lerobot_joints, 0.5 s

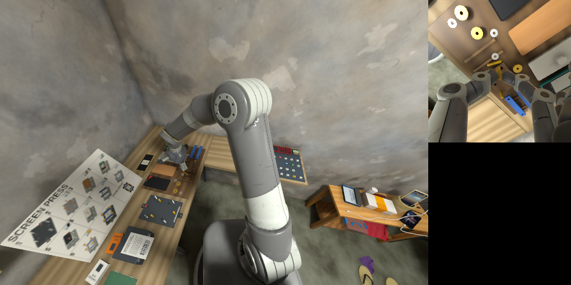R joints -16 32 26 109 -34 44 8, 492 330 121, 8 6 -99, 80 59 10, 4, tips 0 -14 176, 30 112 167, 0 13 178, -30 111 167. Torso joints 764. Base. Camera 19 153 831, 67 -3 -74, -5 -100 0
{"j1.pos": -16.2, "j2.pos": 32.2, "j3.pos": 26.1, "j4.pos": 109.1, "j5.pos": -34.1, "j6.pos": 43.6, "j7.pos": 8.2, "grip.pos": 3, "thumb_x.pos": 0.0, "thumb_y.pos": -14.4, "thumb_z.pos": 176.0, "index_x.pos": 30.3, "index_y.pos": 111.5, "index_z.pos": 167.0, "middle_x.pos": 0.0, "middle_y.pos": 13.1, "middle_z.pos": 177.7, "ring_x.pos": -30.3, "ring_y.pos": 111.5, "ring_z.pos": 166.9, "t1.pos": 763.5, "forward.pos": 0.0, "left.pos": 0.0, "turn_left.pos": 0.0}

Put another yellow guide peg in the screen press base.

{"j1.pos": -29.5, "j2.pos": 27.3, "j3.pos": 26.0, "j4.pos": 120.5, "j5.pos": -34.7, "j6.pos": 36.7, "j7.pos": 28.0, "grip.pos": 0, "thumb_x.pos": 0.0, "thumb_y.pos": -11.9, "thumb_z.pos": 175.2, "index_x.pos": 30.3, "index_y.pos": 111.1, "index_z.pos": 167.3, "middle_x.pos": 0.0, "middle_y.pos": 8.5, "middle_z.pos": 175.9, "ring_x.pos": -30.3, "ring_y.pos": 111.4, "ring_z.pos": 167.1, "t1.pos": 763.7, "forward.pos": 0.0, "left.pos": 0.0, "turn_left.pos": 0.0}
